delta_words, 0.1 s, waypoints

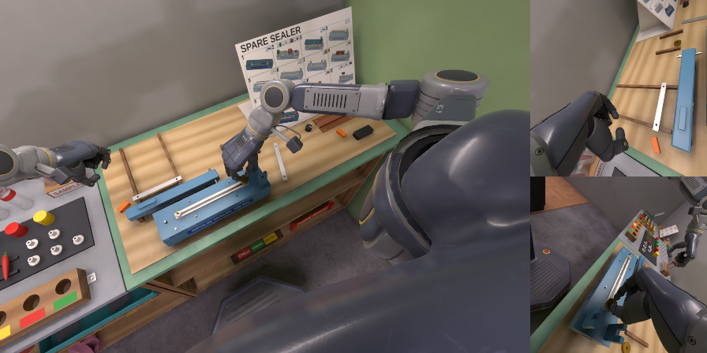R -58 566 329, 0 100 0, -84 0 -54, 1, tips 15 35 124, 16 58 125, 7 44 74, -10 41 66, -21 39 60. L -422 547 324, 0 100 0, -26 0 -97, 8, tips 17 -30 106, 18 -63 107, 7 -43 74, -10 -40 66, -21 -39 59. Base. Head -30 60. Camera 683, 0 87 50, 100 0 0

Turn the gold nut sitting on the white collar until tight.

R away 1 ccw 29 close 1t500500500i500500500r500500500l500500500 L right 0 tipaway 0 open 1t500500499i500500500m500500500r500500500l499500500 B500500500
